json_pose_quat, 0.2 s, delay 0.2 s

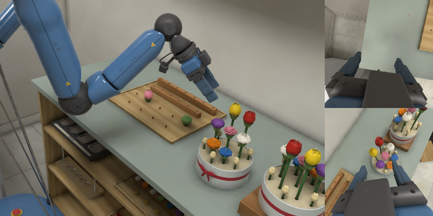R 469 -493 265, 38 -54 -75, -81 -58 1, 71. L 400 238 194, 41 3 -91, -2 -100 -4, 94. Base. Camera -297 -1005 739, 63 58 -52, 71 -70 8
{"right": {"position": [0.469, -0.493, 0.265], "rotation": [0.164, 0.834, -0.425, 0.310], "gripper": 0.071}, "left": {"position": [0.400, 0.238, 0.194], "rotation": [0.019, -0.978, 0.014, -0.208], "gripper": 0.094}, "base": [0.000, 0.000, 0.000]}

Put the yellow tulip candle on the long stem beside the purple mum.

{"right": {"position": [0.422, -0.451, 0.252], "rotation": [0.212, 0.785, -0.456, 0.363], "gripper": 0.094}}
